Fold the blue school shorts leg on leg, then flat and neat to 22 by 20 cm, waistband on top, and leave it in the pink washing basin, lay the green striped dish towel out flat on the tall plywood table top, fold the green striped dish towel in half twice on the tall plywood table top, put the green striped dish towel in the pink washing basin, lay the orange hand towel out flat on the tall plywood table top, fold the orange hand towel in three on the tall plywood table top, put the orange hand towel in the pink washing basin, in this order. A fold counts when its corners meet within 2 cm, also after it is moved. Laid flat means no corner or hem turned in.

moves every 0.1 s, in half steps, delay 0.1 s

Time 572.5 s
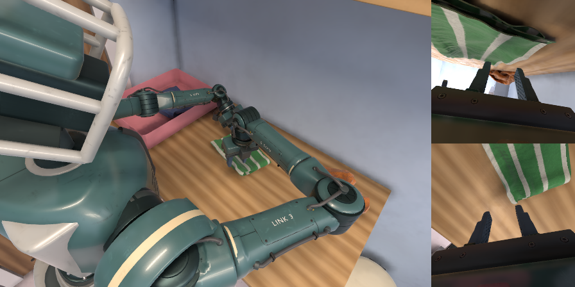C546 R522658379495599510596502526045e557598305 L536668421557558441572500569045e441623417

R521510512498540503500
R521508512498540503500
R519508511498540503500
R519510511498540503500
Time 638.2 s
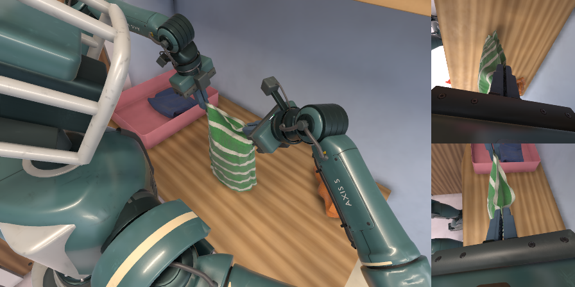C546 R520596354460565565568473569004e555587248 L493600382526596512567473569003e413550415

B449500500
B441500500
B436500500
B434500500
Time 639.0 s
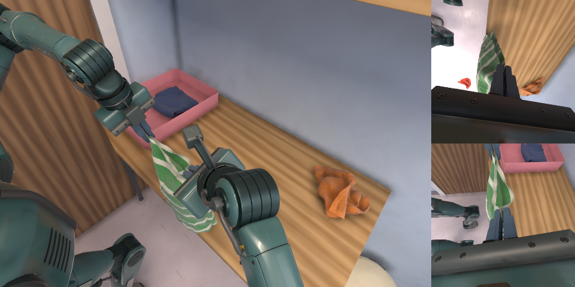C546 R485596318460565565567473569004e519587212 L457600346527596512567473569003e377550379

R502500501 B459500500
B470500500
B482500500
hold
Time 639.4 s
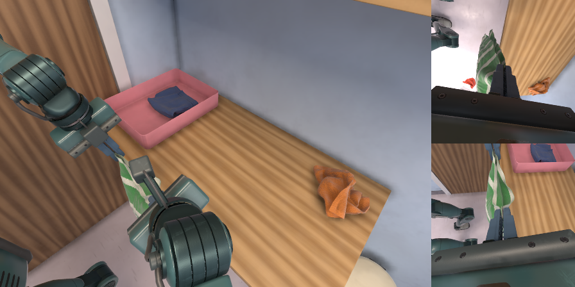C546 R473596306461565565567472569004e509587202 L446600334527596512567472569003e368550369

hold
hold
hold
hold
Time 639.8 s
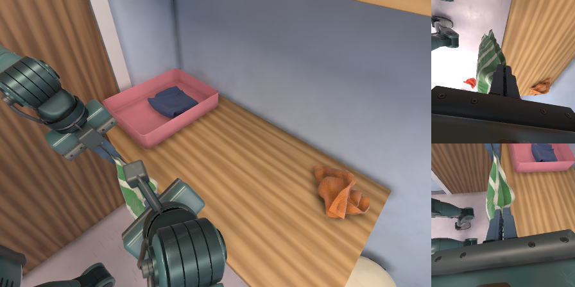C546 R473596306460565565567473569004e509587202 L446600334526596512567473569003e368550369

hold
hold
hold
hold
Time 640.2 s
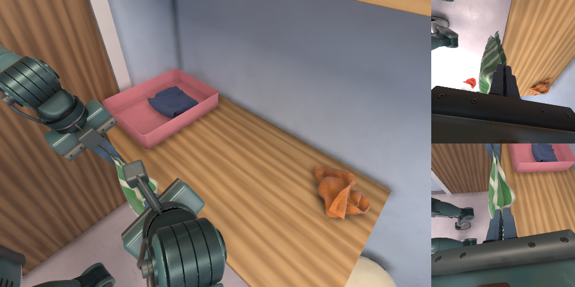C546 R473596306460565565567473569004e509587202 L446600334527596512567473569003e368550369

hold
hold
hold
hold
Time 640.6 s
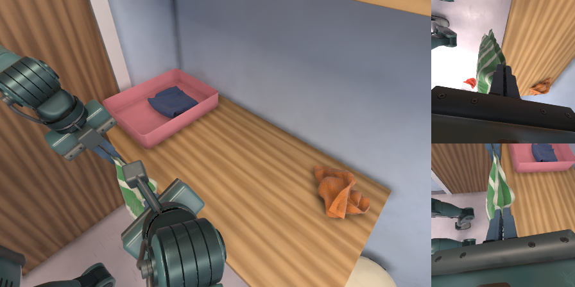C546 R473596306460565565567473569004e509587202 L445600334527596512567473569003e368550369

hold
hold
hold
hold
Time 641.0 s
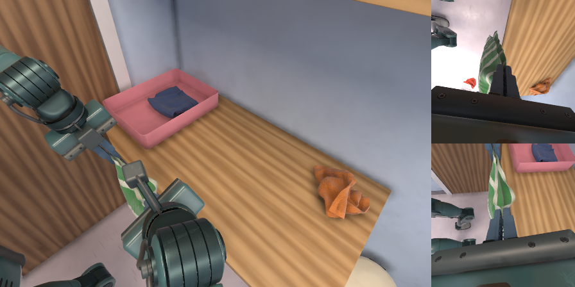C546 R473596306460565565567473569004e509587202 L445600334527596512567473569003e368550369

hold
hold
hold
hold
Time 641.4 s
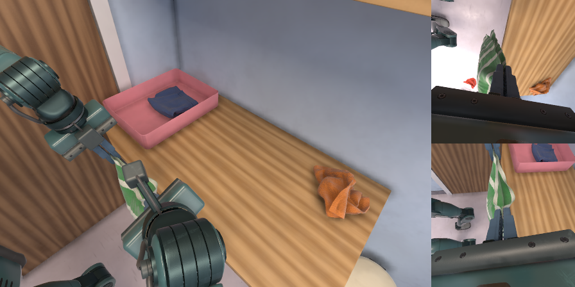C546 R473596306460565565567473569004e509587202 L445600334527596512567473569003e368550369

R498514503501498505500 L501498503499500502500
R498530508503498514500 L501496503497502505500
R496548514505496522500 L502496504496502511500
R491560518507494527500 L503494507495502513500
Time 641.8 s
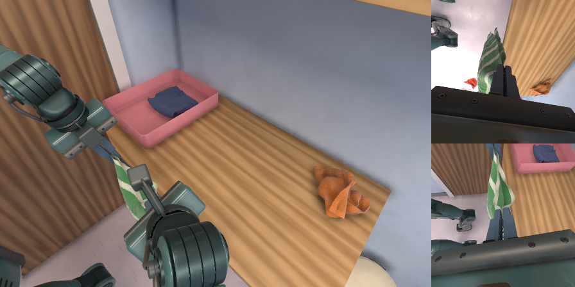C546 R473600307456561565568476569004e509590201 L446599335524597510568476569003e369550369

R488564523509494528500 L505492508493504515500
R486562527510496529500 L502492508493504515500
R483558529511500532500 L502492508493504515500
R479554532511504532500 L502492508493504515500
